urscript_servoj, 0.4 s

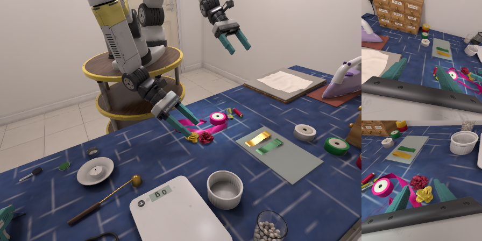R joints 69 41 8 134 135 47 -11, 451 -496 51, 77 -16 -62, -20 -98 0, 65. L joints -40 30 -21 129 142 34 21, 595 -142 227, 58 -58 -57, -70 -71 0, 80. Camera 582 -1030 469, -25 78 -57, 96 25 -7
servoj([1.2123, 0.7224, 0.1451, 2.3376, 2.3565, 0.8232, -0.1999]) # right
rq_move(105) # right
servoj([-0.7004, 0.5265, -0.3614, 2.2522, 2.4801, 0.5851, 0.3617]) # left
rq_move(70) # left

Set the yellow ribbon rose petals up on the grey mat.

servoj([1.1899, 0.8023, 0.1281, 2.2950, 2.3846, 0.8538, -0.2345]) # right
